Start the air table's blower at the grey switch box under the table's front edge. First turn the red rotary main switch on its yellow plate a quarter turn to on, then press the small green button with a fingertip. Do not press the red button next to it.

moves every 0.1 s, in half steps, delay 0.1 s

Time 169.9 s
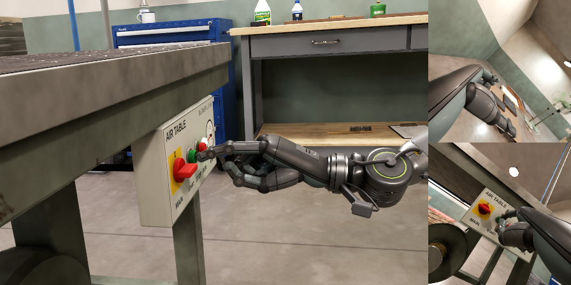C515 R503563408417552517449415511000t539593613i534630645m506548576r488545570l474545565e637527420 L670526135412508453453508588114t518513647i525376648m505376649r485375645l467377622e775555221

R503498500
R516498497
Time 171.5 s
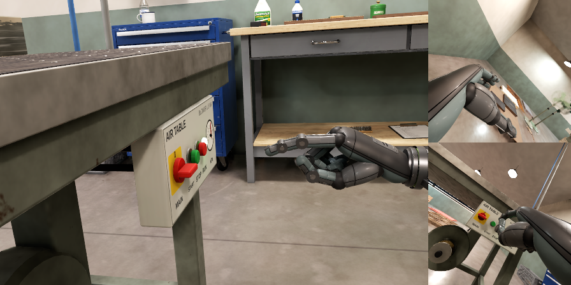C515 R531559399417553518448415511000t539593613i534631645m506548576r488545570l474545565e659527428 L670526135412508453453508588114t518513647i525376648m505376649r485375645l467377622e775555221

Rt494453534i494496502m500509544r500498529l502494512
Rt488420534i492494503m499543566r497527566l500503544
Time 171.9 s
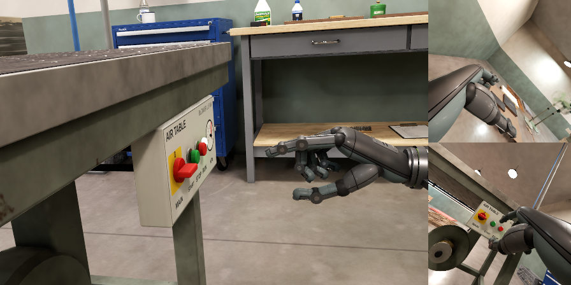C515 R531559399417553518448415511047t531533650i527626647m503569635r487552622l479542596e660527428 L670526135412508453453508588114t518513647i525376648m505376649r485375645l467377622e775555221

Rt490470496m502532506r500548510l493567515
Rt495488497m501517500r502519498l498541493
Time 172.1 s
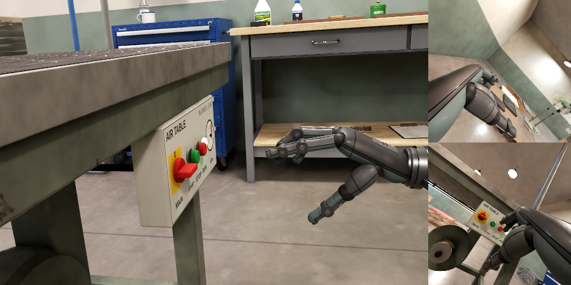C515 R531559399417553517448415511110t520493649i525625648m504617649r484616647l465608629e659527428 L670526135412508453453508588114t518513647i525376648m505376649r485375645l467377622e775555221

Rt498494498r501510498l501514494
Rr500508499l501508496
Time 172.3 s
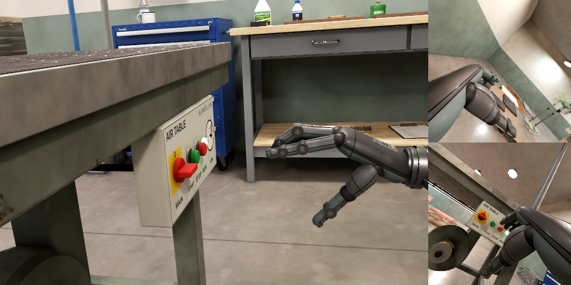C515 R531559399417553518448415511114t518489648i525624648m505621649r485619646l464618625e659527428 L670526135412508453453508588114t518513647i525376648m505376649r485375645l467377622e775555221

Rl502503498
hold
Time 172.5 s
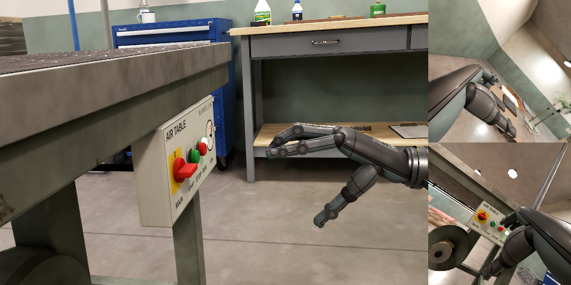C515 R531559399417553518448415511114t518488647i525624648m505625649r485625645l466623623e660527428 L670526135412508453453508588114t518513647i525376648m505376649r485375645l467377622e775555221

hold
hold
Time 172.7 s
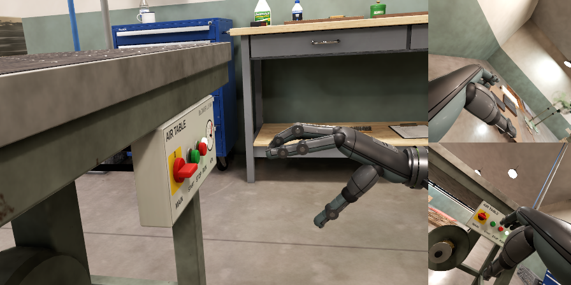C515 R531559399417553518448415511114t518487647i525624648m505625649r485625645l466623622e660527428 L670526135412508453453508588114t518513647i525376648m505376649r485375645l467377622e775555221

hold
hold
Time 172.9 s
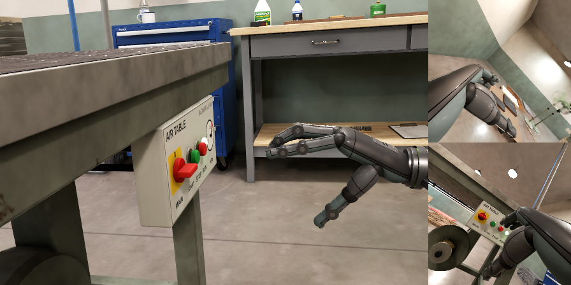C515 R531559399417553518448415511114t518487647i525624648m505625649r485625645l466623622e660527428 L670526135412508453453508588114t518513647i525376648m505376649r485375645l467377622e775555221

hold
hold
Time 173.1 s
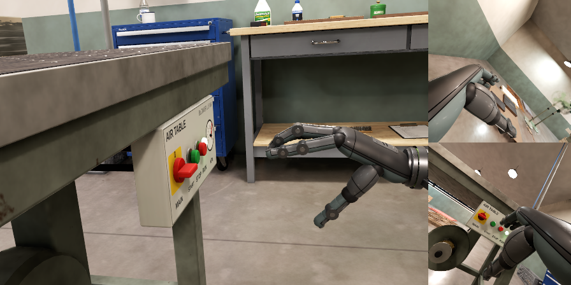C515 R531559399417553518448415511114t518487647i525624648m505625649r485625645l466623622e660527428 L670526135412508453453508588114t518513647i525376648m505376649r485375645l467377622e775555221

hold
hold
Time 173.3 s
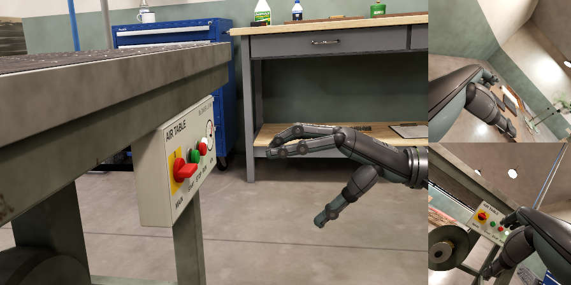C515 R531559399417553518448415511114t518487647i525624648m505625649r485625645l466623622e660527428 L670526135412508453453508588114t518513647i525376648m505376649r485375645l467377622e775555221

hold
hold
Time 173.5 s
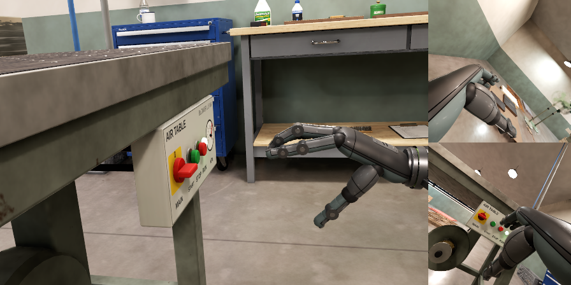C515 R531559399417553518448415511114t518487647i525624648m505625649r485625645l466623622e660527428 L670526135412508453453508588114t518513647i525376648m505376649r485375645l467377622e775555221

done
